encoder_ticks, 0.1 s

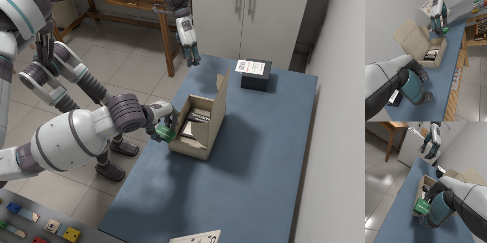R joints 66 59 -37 114 91 -72 -41, 627 -234 121, 8 1 -100, 19 98 2, 40, tips 22 26 153, 30 86 154, 6 87 154. L joints 93 64 -74 134 61 -60 29, 562 135 135, 0 1 -100, -73 69 0, 37, tips 22 -29 153, 30 -87 155, 6 -87 154. Torso joints 432. Base. Camera 973 -712 881, -31 55 -78, 91 40 -8
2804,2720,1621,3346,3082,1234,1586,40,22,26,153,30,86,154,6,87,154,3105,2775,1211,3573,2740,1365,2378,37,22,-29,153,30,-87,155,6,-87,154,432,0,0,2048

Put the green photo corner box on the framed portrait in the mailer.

2835,2669,1598,3328,3099,1183,1523,25,23,38,151,30,79,152,6,83,153,3104,2775,1211,3573,2740,1365,2378,37,22,-30,153,30,-86,155,6,-87,155,432,0,0,2048
